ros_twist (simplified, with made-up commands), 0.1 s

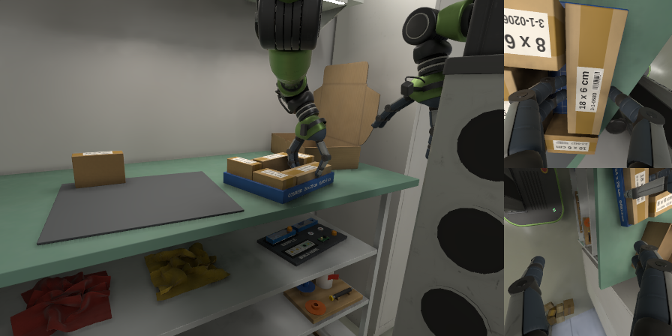R 174 -225 179, 34 0 -94, 94 0 34, 126, tips 0 -75 146, 12 74 147, -12 74 147. L 382 -123 57, 0 -1 -100, -96 -27 0, 55, tips 0 36 145, 12 -36 146, -12 -36 146. Base. Camera -221 439 277, 82 -51 -27, -52 -85 4

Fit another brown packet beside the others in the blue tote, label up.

right_twist: {linear: {x: 0.000, y: 0.000, z: 0.000}, angular: {x: 0.00, y: 0.00, z: 0.00}}
right_gripper: {position: 0.126}
right_thumb: {thumb_x: 0.000, thumb_y: 0.000, thumb_z: 0.000}
right_index: {index_x: 0.000, index_y: 0.000, index_z: 0.000}
right_middle: {middle_x: 0.000, middle_y: 0.000, middle_z: 0.000}
left_twist: {linear: {x: -0.011, y: 0.000, z: -0.010}, angular: {x: 0.00, y: 0.00, z: 0.00}}
left_gripper: {position: 0.040}
left_thumb: {thumb_x: 0.000, thumb_y: 0.048, thumb_z: 0.008}
left_index: {index_x: 0.000, index_y: -0.032, index_z: 0.008}
left_middle: {middle_x: 0.000, middle_y: -0.033, middle_z: 0.008}
cmd_vel: {linear: {x: 0.000, y: 0.000}, angular: {z: 0.00}}
